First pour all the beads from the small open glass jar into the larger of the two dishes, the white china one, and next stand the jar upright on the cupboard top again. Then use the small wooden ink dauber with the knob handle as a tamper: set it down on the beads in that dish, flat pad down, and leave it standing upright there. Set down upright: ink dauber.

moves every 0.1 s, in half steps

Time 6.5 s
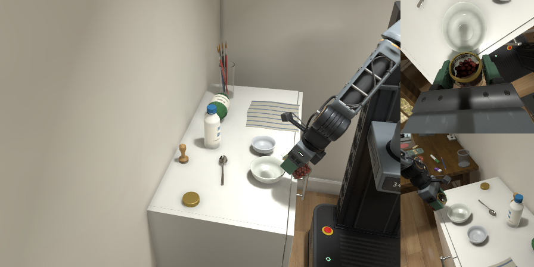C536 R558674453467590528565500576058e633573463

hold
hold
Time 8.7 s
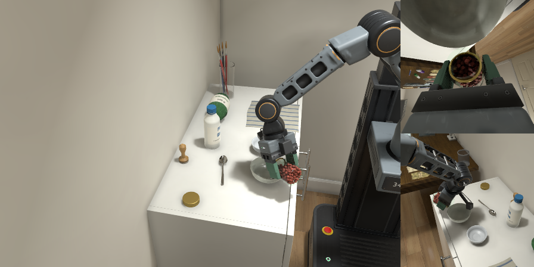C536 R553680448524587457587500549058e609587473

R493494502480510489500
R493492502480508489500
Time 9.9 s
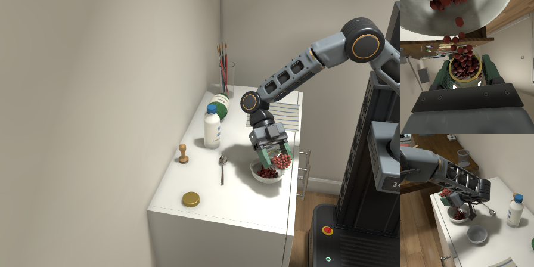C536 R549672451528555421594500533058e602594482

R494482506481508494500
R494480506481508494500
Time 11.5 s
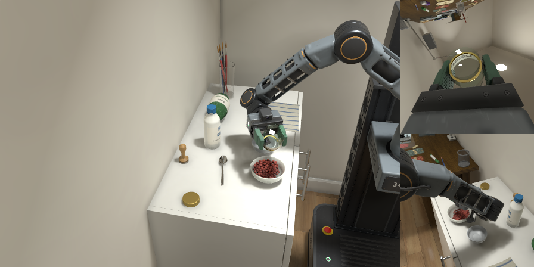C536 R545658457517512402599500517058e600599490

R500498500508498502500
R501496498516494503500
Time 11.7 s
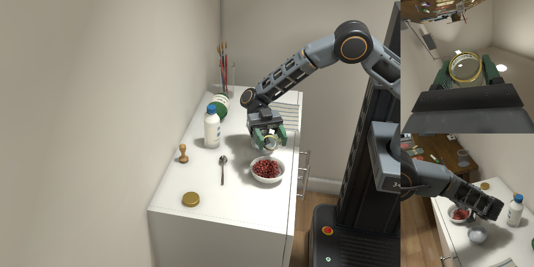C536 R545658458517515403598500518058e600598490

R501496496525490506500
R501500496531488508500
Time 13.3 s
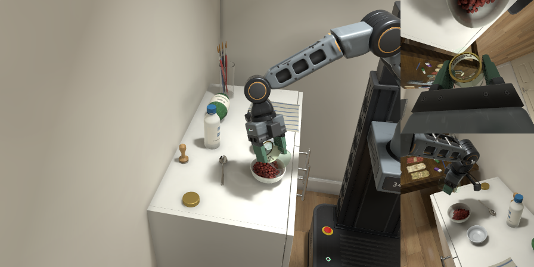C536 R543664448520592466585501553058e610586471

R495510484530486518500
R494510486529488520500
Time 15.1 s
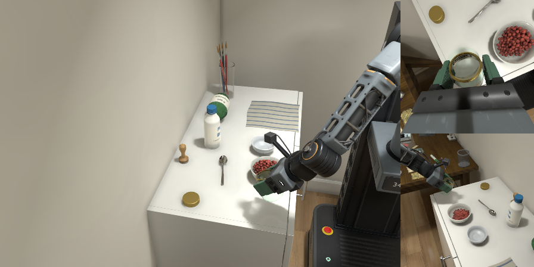C536 R535674433440570539555500584058e619585448

R494512487516486528500
R494514486516486528500
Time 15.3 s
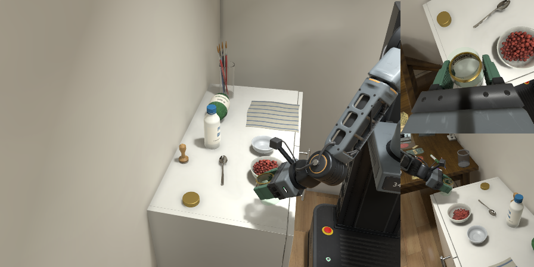C536 R534675432431560540550500587058e619587446

R492516485515484530500
R494520486514484530500
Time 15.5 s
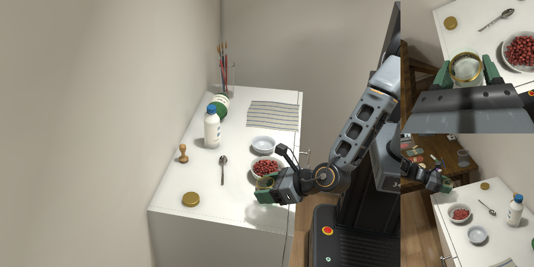C536 R533677430422550539545500589058e617589443

R495530488510486526500
R497538491510490520500
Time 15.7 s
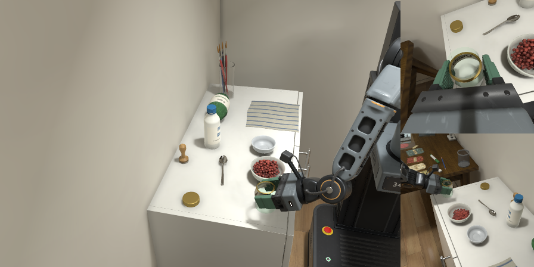C536 R532680429416539536540500592058e615593440

R498532493505494512500
R499518497501498504500
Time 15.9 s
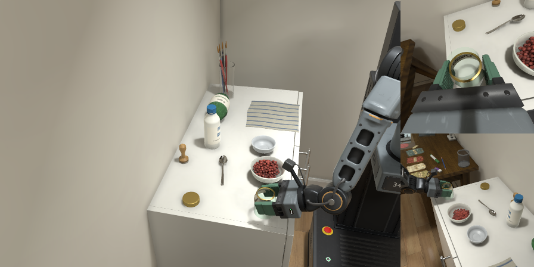C536 R532684428413534535538500593058e613597438

R502506501
R502502501
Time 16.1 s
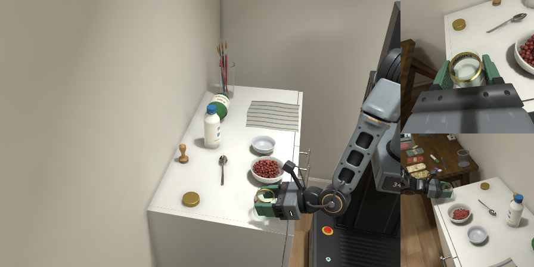C536 R532685428413534535538500593058e612597438

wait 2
R500500500500500500526
hold
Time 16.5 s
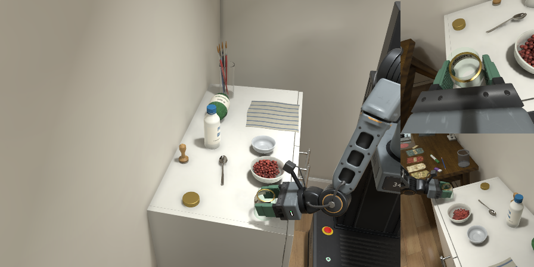C536 R532685428413534535538500593058e612597438

hold
hold
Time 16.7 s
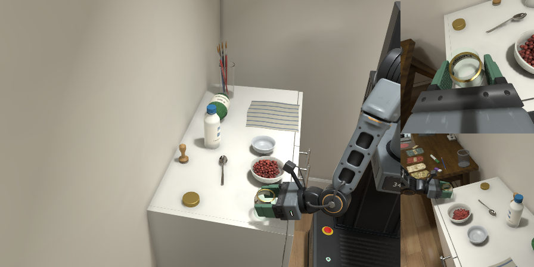C536 R532685428413534535538500593068e612597438

hold
hold
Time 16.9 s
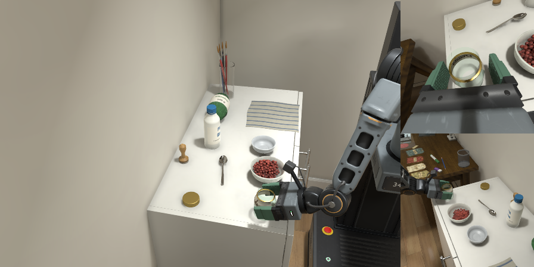C536 R532685428413534535538500593084e612597438

hold
hold
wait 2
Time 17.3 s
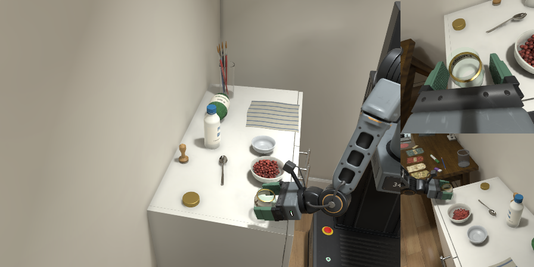C536 R532685428413534535538500593084e612597438

R512492495
R526480492
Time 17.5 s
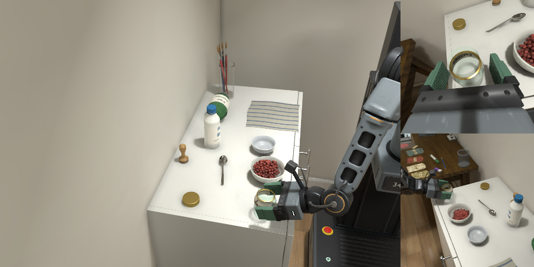C536 R534684427413534535537500593084e613597438

R536450486497498501500
R533424488496498505500
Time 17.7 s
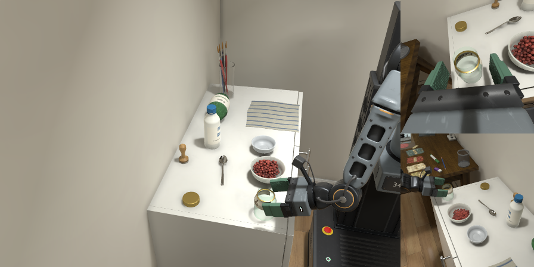C536 R538677425412534534536502593084e617593438

R503414505491506508500
R464422526489512509460
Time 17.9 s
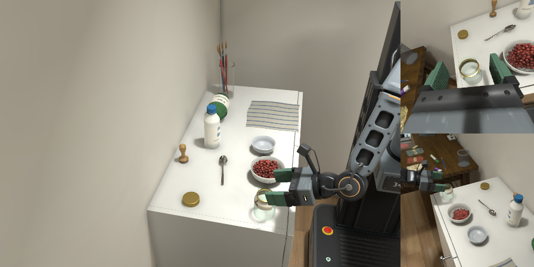C536 R539670426412532535538505592084e622587441

R437440547490516505500
R427460558494516500500
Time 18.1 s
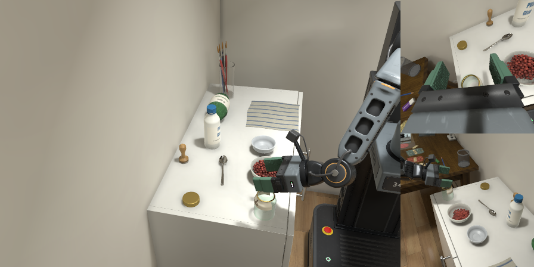C536 R530662433414532540545510589084e621585446

R424476566496516492500
R425488570497514489500
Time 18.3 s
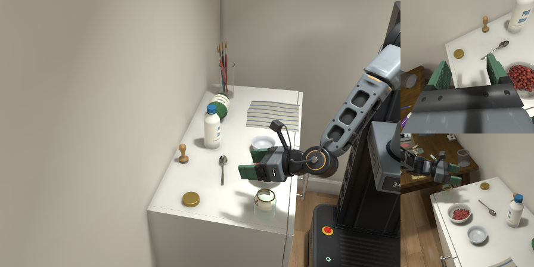C536 R521660441418536544551509586069e618586449

R427498571497510484500
R430504574496508480500
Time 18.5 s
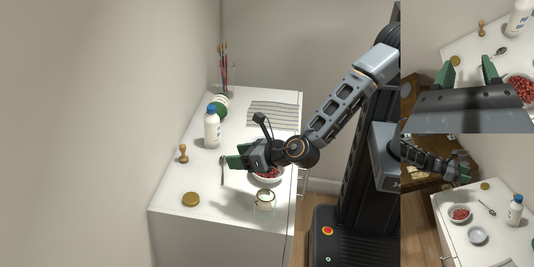C536 R515660447421540546553508584056e614587452

R432508579497502478500
R437514578497496478500
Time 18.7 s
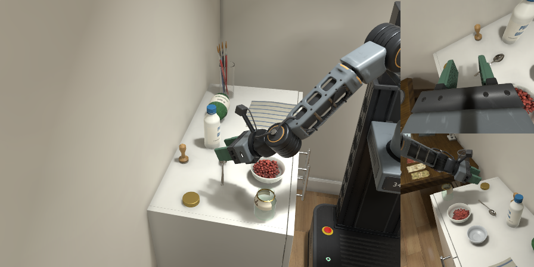C536 R506661458426549546555503584044e610589456

R441520578494492479500
R442526576494488479500
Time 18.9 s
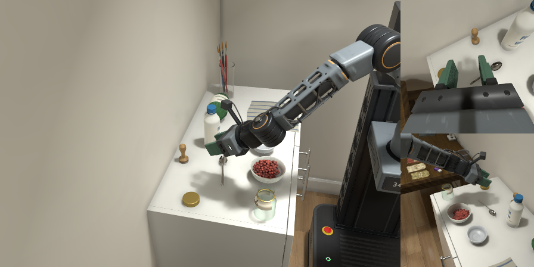C536 R501663464429555544553502585044e607591461

R444532576493484481500
R447538573494480486500
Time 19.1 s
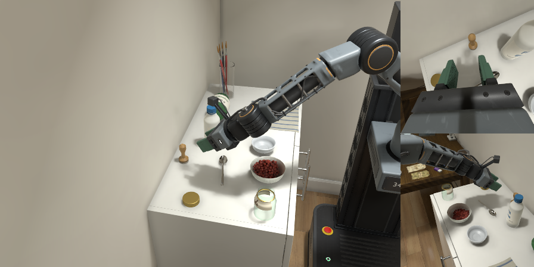C536 R495666473431561539548500587044e602595466

R451542560496484492500
R456544547497488497500
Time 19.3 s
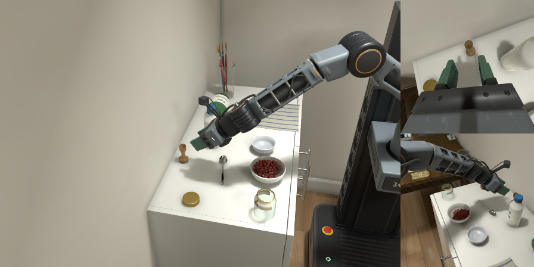C536 R488672482431564532542500591044e598599470

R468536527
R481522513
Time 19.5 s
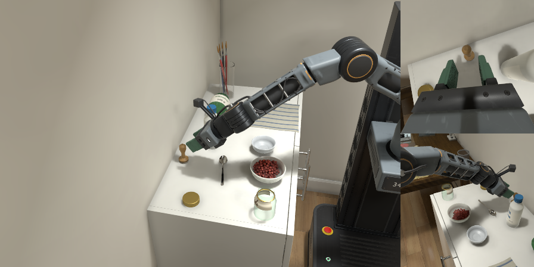C536 R485675484430565531540500591044e595603472

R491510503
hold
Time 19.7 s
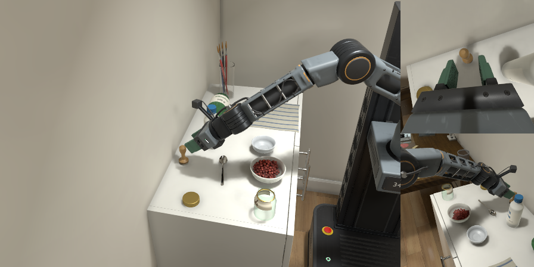C536 R485676484430565531540500592044e594605472

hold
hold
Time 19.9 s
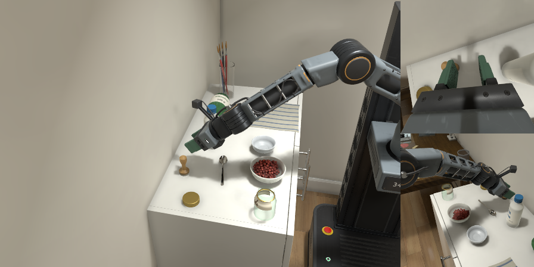C536 R485676485430564531540500592044e594605472

hold
hold
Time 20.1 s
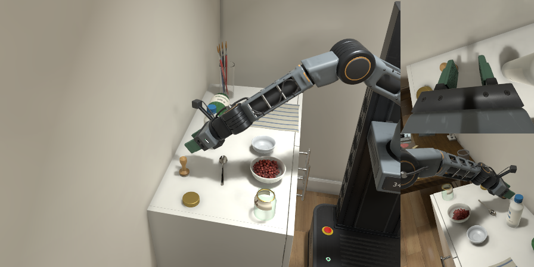C536 R485676485430564531540500592044e594605472

R511490485499500497500
R519478468498500493500
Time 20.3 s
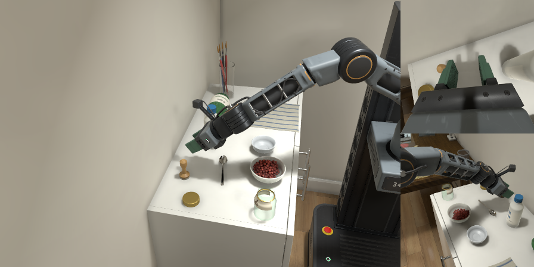C536 R486674482431566530540500592044e595604472

R523470449497498491500
R523470436494498487500
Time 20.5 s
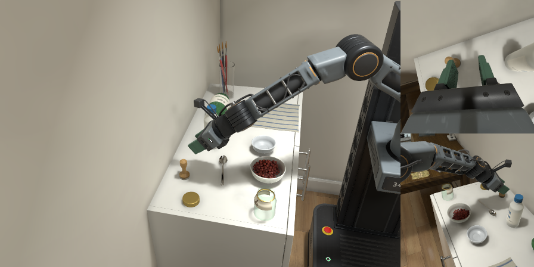C536 R489671476433569528540500592044e597601470

R517476434494500486500
R510486442496500486500
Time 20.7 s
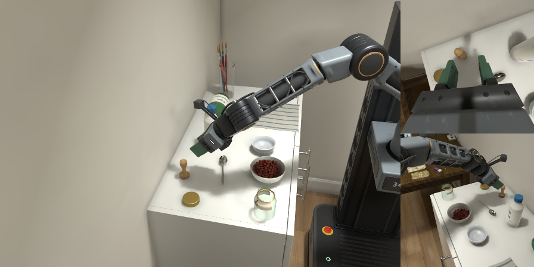C536 R490669469437573527540500592044e598599467

R498502466497500491500
R492510487497500495500
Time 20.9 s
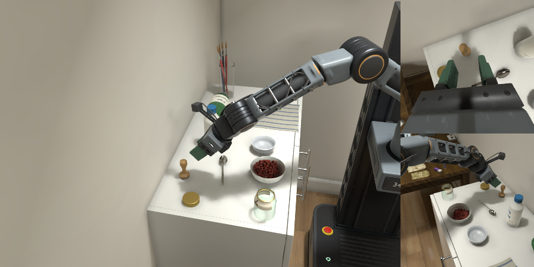C536 R490669466440575526540500592044e598601465

R494508498
hold
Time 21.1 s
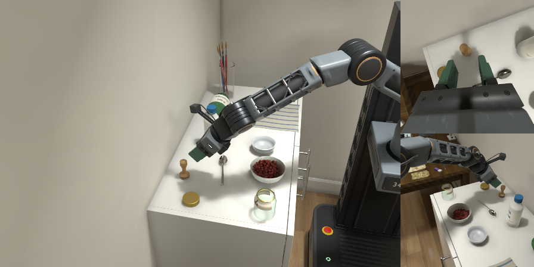C536 R489670466440576526539500592044e597602465

R500500500
hold
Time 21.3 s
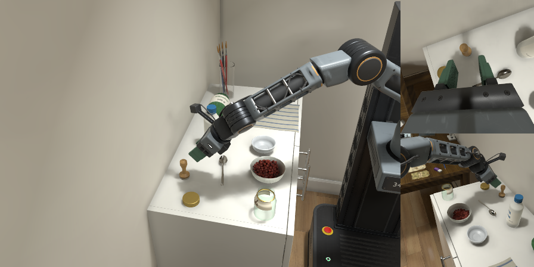C536 R489670466440576526539500592044e597602465

R497502501
R487514502
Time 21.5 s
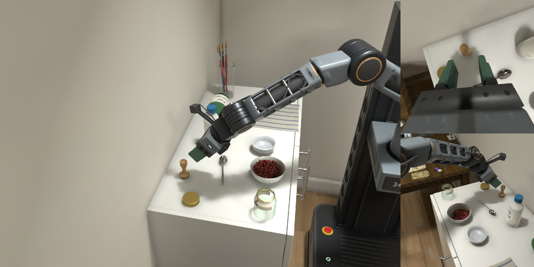C536 R489670466440576526539500592044e597602465

R473530504
R460544506
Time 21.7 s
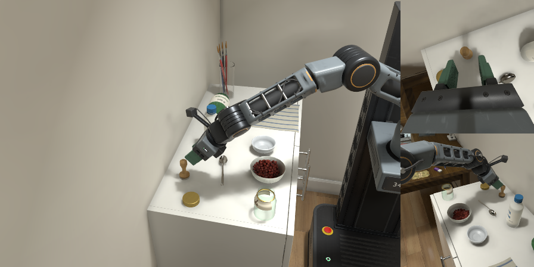C536 R485674466440576526540500592044e594606465

R455550511
R460548512
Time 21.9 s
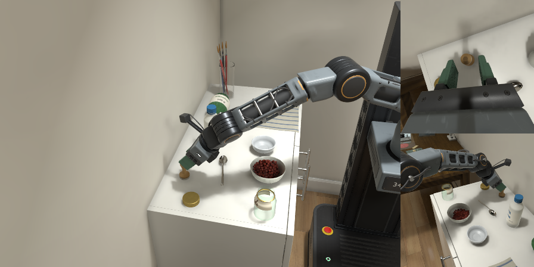C536 R481679467440576526540500592044e590614465

R470536509
R481522507
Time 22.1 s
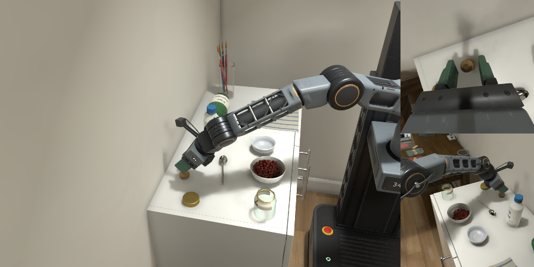C536 R477684469440576526540500592044e588620466

R488514505
R495506503
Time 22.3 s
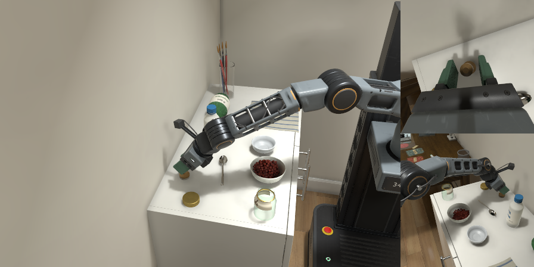C536 R476685469440576526539500592044e587623466

hold
R500500500500500500468
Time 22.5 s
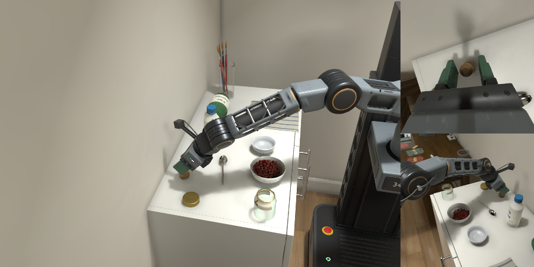C536 R476685469440576526539500592044e587623466

hold
hold
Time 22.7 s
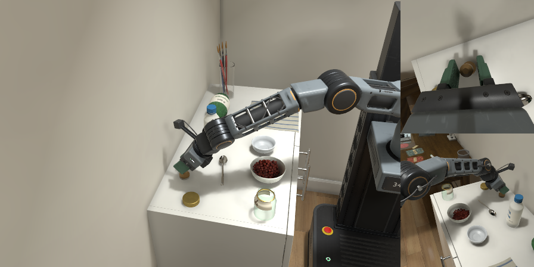C536 R476685469440576526539500592034e587624466

hold
hold
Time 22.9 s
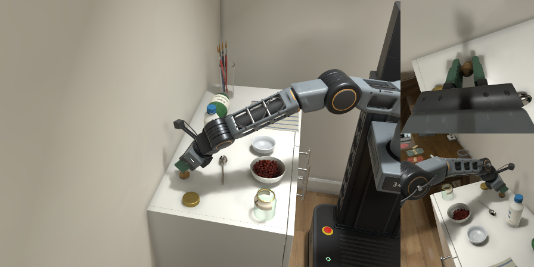C536 R476685469440576526539500592023e587624466

hold
hold
hold
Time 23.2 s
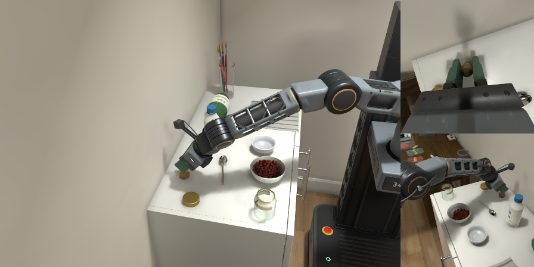C536 R476685469440576526539500592023e587624466

R500484500
R504466499
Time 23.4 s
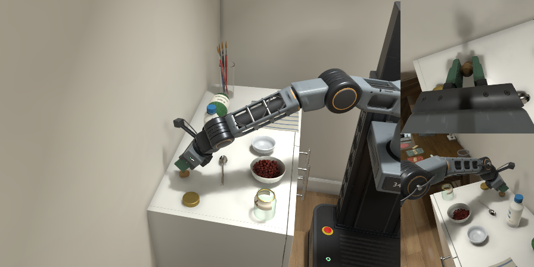C536 R476683469440576526539500592022e587623466

R523450501
R546446500500498500500
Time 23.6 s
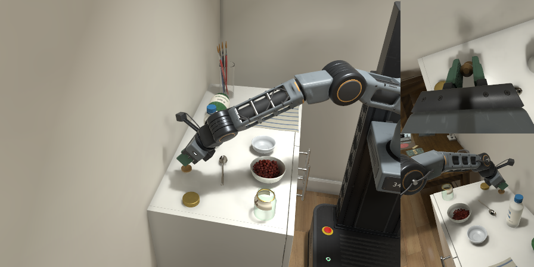C536 R480677469440576526539500592022e589617466

R561452501
R569464501
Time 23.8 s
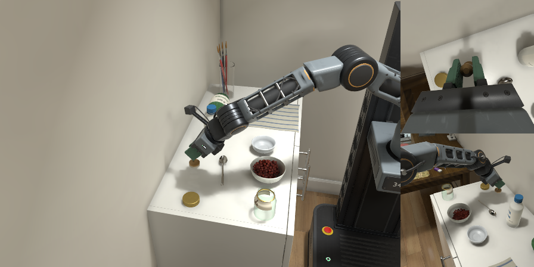C536 R487672469439575525539500592022e594607466

R578474500
R585478498501498498500
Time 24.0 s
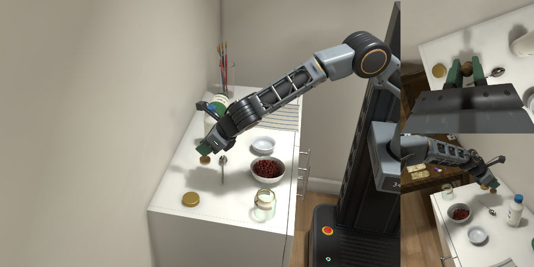C536 R496669469439575525538500592022e600598467

R591482498
R593486498499498497500
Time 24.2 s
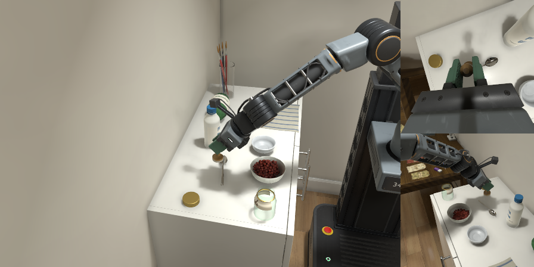C536 R506667469439575525537500593022e607590467

R595490497
R597494498501498498500
